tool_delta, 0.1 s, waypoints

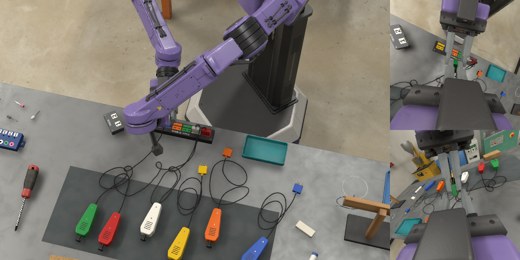R -117 1633 964, -1 15 -99, -97 22 4, 30. L -125 1610 946, 22 85 47, 97 -23 -5, 9. Camera 1755, -2 87 49, 100 2 0

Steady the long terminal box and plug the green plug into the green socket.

R500500497500499501500 L501501497500500499491
